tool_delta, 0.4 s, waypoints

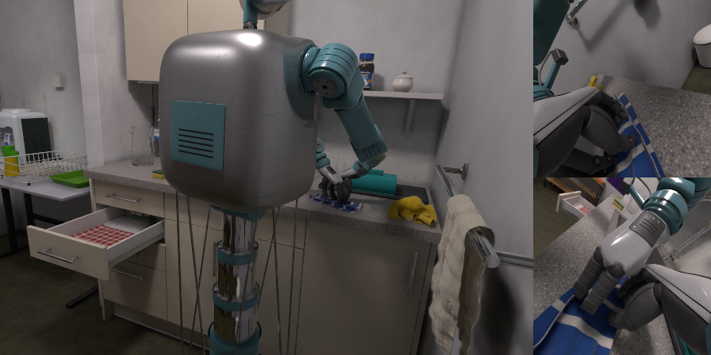R 318 394 1268, -6 100 -2, -73 -3 68, 32, tips 15 23 124, 21 70 125, 4 71 125. L 280 394 1228, 6 100 2, -73 3 68, 33, tips 15 -23 124, 21 -71 125, 4 -71 125. Base. Camera 706, 1 25 97, 100 -5 0

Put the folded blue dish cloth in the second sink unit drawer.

R500500504t500500500i500500500m500500500 L500500505500500500499t499501501i500500500m500500500 B500500500
